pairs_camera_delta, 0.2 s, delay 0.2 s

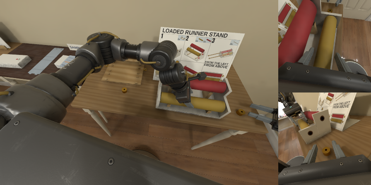R 549 86 523, -74 -32 59, 63 -63 45, 48. L 251 31 528, 63 47 62, -18 87 -46, 69. Base. Camera 525, 0 -59 -81

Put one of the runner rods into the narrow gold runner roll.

R: position x=+0 y=+0 z=+0 rotation rx=+0.0 ry=-0.1 rz=-0.1 | L: position x=-59 y=-47 z=-53 rotation rx=+0.5 ry=+0.4 rz=-0.3 grip=-42 | base forward=+0 left=+0 turn_left=+0.0
